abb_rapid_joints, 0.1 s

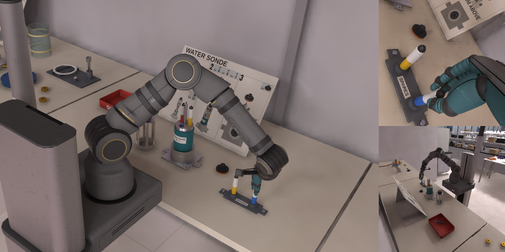R joints 28 44 -42 99 71 72 -131, 351 -313 75, 0 0 -100, 89 47 0, 10, tips 13 26 105, 20 48 106, 5 49 105. Torso joints 590. Base. Camera -592 -670 889, 71 46 -53, 58 -81 7
MoveAbsJ [28.4,43.5,-42.0,98.9,71.3,72.0,-130.7], vmax, fine, tool0;
g_MoveTo 10.4;
Set_thumb [12.8,25.5,104.7];
Set_index [20.4,47.9,105.7];
Set_middle [5.4,49.1,105.3];
Set_torso [589.6];
Set_base [0.0,0.0,0.0];

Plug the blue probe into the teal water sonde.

g_MoveTo 0.0;
Set_thumb [14.3,40.8,99.7];
Set_index [19.0,43.6,103.2];
Set_middle [4.9,42.4,102.4];
Set_base [0.2,0.0,0.0];
